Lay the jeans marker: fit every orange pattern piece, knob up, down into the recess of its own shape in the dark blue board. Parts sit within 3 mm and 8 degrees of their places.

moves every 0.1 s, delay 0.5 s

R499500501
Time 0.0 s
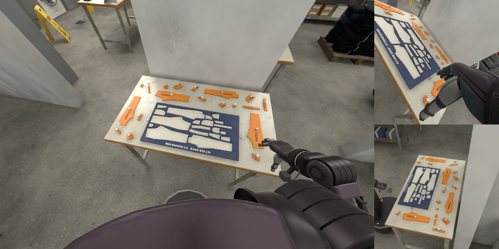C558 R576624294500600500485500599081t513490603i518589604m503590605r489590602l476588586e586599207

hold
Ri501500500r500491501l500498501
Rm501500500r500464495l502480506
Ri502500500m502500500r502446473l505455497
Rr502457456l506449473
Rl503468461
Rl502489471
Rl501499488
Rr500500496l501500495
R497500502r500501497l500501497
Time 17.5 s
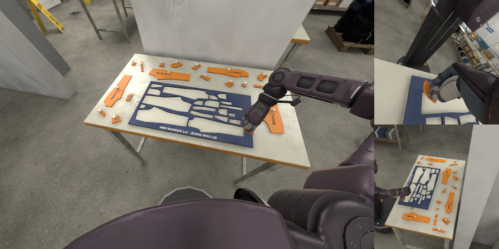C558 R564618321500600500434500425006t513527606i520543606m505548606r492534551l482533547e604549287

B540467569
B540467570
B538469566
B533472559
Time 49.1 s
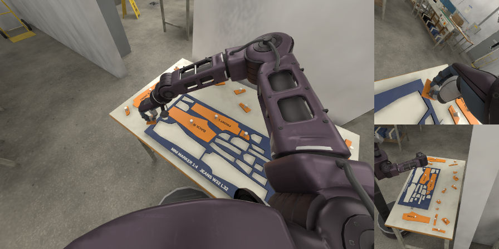C558 R468615329499600501400499504006t513529604i520547605m506549605r491534552l483533547e551544321

R564500475499485500500e556507461
R563501475499485500500e552508456
R563500475499486499500e545506454
R563501474499486499500e541507450
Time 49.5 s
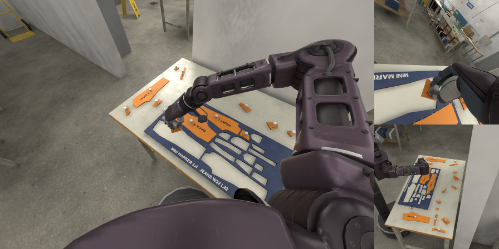C558 R491615320500600501401500487006t513529604i520547605m506549605r491534552l483533547e570545315

R563501474499485499500e536506448
R563507475499485499500e529507449
R562513476499486500500e523506452
R559521477499487500500
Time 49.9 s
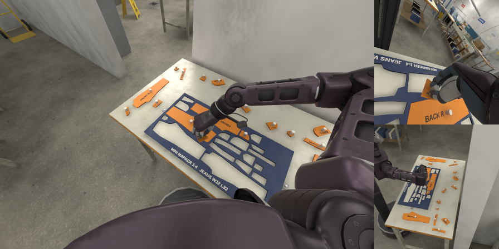C558 R517616311499600501406499467006t513529604i520547605m506549605r491534552l483533547e593548300

R551525480500488499500
R535522486499492499500
R520514492499495499500
R508506497
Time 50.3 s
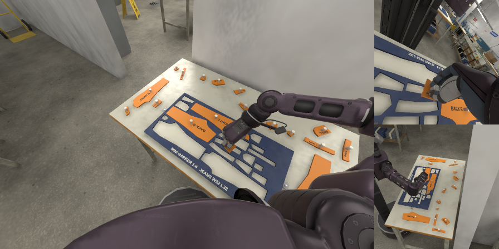C558 R544618301499600501414500448006t513529604i520547605m506549605r491534552l483533547e609551279

hold
hold
hold
hold
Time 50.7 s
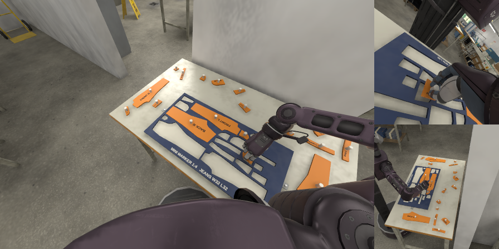C558 R562627295499600500422499437006t513529604i520547605m506549605r491534552l483533547e614553265

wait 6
R498500500
hold
hold
hold
hold
hold
